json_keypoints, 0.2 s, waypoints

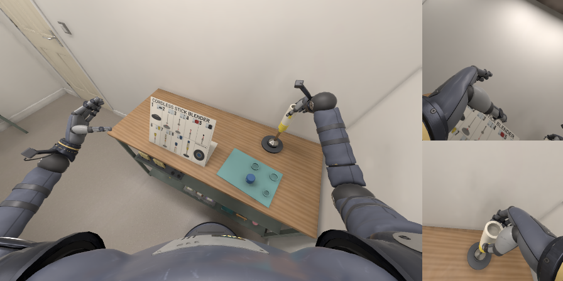R 652 -405 308, 31 22 -92, 69 -72 6, 55, tips 15 12 125, 22 82 126, 3 82 126, -12 80 121, -28 83 110. L 502 385 435, 43 -90 6, -80 -41 -43, 96, tips 15 12 123, 21 -106 124, 4 -106 125, -13 -107 122, -28 -104 102. Camera 123 -1 810, 57 0 -82, -1 -100 0
{"right": {"points": [614.7, -431.4, 419.2, 626.0, -377.7, 306.0, 678.2, -431.9, 310.6], "thumb": [15.4, 11.5, 124.7], "index": [21.7, 81.6, 125.9], "middle": [3.3, 82.3, 125.8], "ring": [-12.2, 79.7, 121.5], "little": [-27.7, 82.8, 109.7]}, "left": {"points": [450.1, 493.0, 428.6, 455.5, 361.0, 410.7, 548.6, 409.1, 460.3], "thumb": [15.0, 12.0, 123.1], "index": [21.1, -105.6, 124.2], "middle": [4.0, -106.2, 125.3], "ring": [-12.6, -106.9, 121.5], "little": [-28.1, -104.4, 102.2]}}

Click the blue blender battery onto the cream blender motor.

{"right": {"points": [613.8, -431.6, 418.0, 623.8, -376.6, 304.7, 678.5, -433.3, 309.5], "thumb": [14.7, 9.0, 124.6], "index": [21.7, 83.7, 125.9], "middle": [3.3, 83.5, 125.8], "ring": [-12.1, 83.7, 121.4], "little": [-27.6, 86.1, 109.5]}, "left": {"points": [447.9, 492.9, 428.4, 455.1, 361.0, 410.5, 547.6, 410.3, 460.1]}}
